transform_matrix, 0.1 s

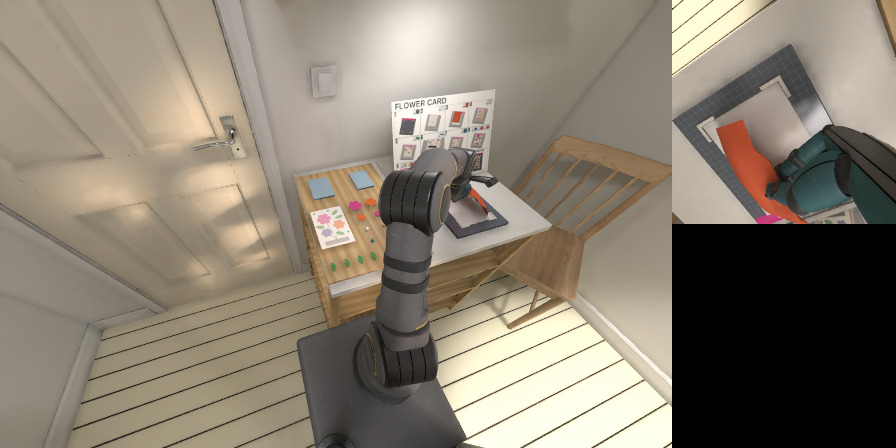R 404 -439 93, 23 -92 -32, 2 34 -94, 0, tips 13 35 104, 18 42 105, 4 43 105. Base. Head -18 50. Camera 13 134 579, 61 -20 -77, -31 -95 0
matrix: -0.972 0.025 0.232 0.404 -0.211 0.335 -0.918 -0.439 -0.100 -0.942 -0.321 0.093; gripper: 0.000; thumb: 0.013 0.035 0.104; index: 0.018 0.042 0.105; middle: 0.004 0.043 0.105
base: 0.000 0.000 0.000
head: -0.313 0.873

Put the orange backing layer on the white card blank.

matrix: -0.971 0.015 0.238 0.404 -0.216 0.368 -0.904 -0.431 -0.101 -0.930 -0.354 0.073; thumb: 0.017 0.064 0.088; index: 0.015 0.017 0.090; middle: 0.004 0.031 0.097
head: -0.311 0.873
